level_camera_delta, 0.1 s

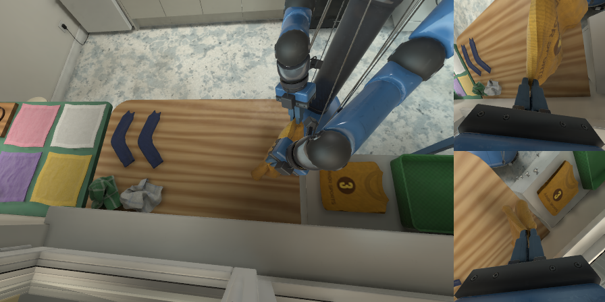R 147 587 298, 20 93 -31, 77 -34 -54, 8. L 65 587 165, -36 91 19, 75 41 -52, 8. Base. Camera 1028, -11 94 32, 99 12 0

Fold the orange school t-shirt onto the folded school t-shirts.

R510499497500499500499 L513499495499499500501 B500500500
